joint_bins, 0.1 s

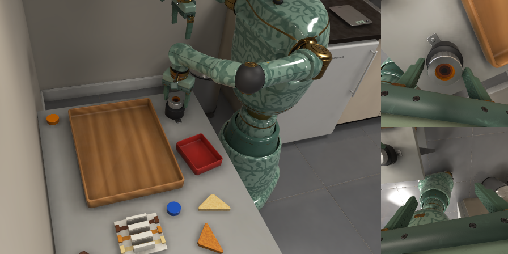R joints 112 49 -76 126 -116 131 -146, 366 -190 1098, 0 0 -100, 0 -100 0, 110. L joints 108 14 -107 94 -108 89 -90, 472 22 926, 0 0 -100, 62 -79 0, 73. Torso joints 290. Base. Camera 1042 997 1891, -40 -60 -70, -88 46 12

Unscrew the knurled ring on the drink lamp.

128 128 128 128 128 128 128 255 131 127 125 128 132 125 83 170 128 128 128 128
